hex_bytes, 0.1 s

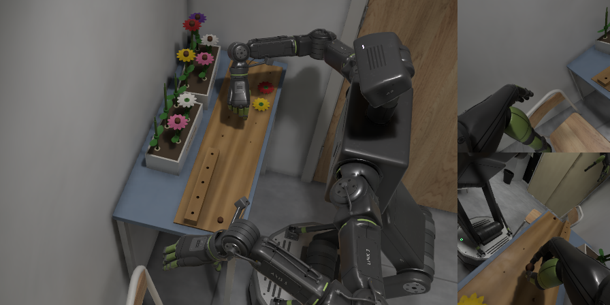R 131 1417 1247, 11 99 0, -3 1 -100, 5, tips 15 33 125, 16 62 126, 6 44 68, -10 41 60, -21 40 54. L -20 1182 568, 0 100 0, 97 0 -25, 96, tips 15 12 123, 21 -106 124, 4 -106 125, -13 -107 122, -28 -104 102. Base. Camera 2254, 4 80 60, 100 -5 0

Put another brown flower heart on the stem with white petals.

75B82871A7F3800878FFF80080080080080080080080080080280E7FE8008008008007FA802800800800000800800800800800800800800800800800800800800800800800800
